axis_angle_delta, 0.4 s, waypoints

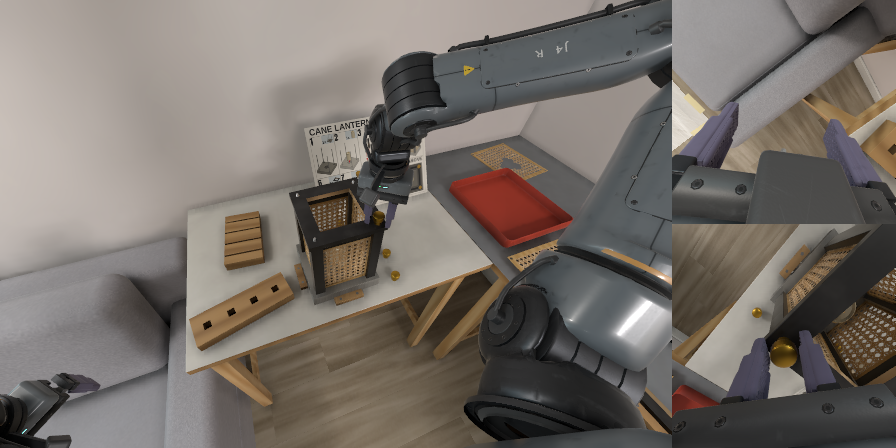R 292 -458 263, 0 0 -100, 98 19 0, 33. L 638 95 127, 25 -7 -96, 0 -100 7, 94. Base. Head -63 48. Camera 196 -70 682, 30 -59 -75, -89 -46 0

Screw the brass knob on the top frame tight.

right position: 0.0 0.0 0.0; rotation: 0.14 0.20 -0.97 0.6; gripper: 0.0
left position: 0.0 0.0 0.0; rotation: -0.13 0.70 -0.71 0.1
base: 0.0 0.0 0.0
